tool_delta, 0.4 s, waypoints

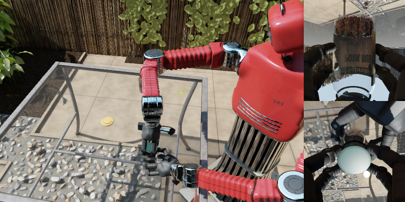R 6 834 658, -1 100 0, -21 0 -98, 35, tips 19 -26 145, 18 25 146, -18 27 146, -18 -27 146. L 4 914 659, -65 45 62, -69 0 -72, 57, tips 19 36 146, 18 -37 146, -18 -35 146, -18 34 146. Camera 1674, 1 66 75, 100 -1 0

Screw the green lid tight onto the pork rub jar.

R499501504500500500485t499525490i502464483m502462483r502537483 L500500500500500500485t500472492i500540486m500538486r500462487
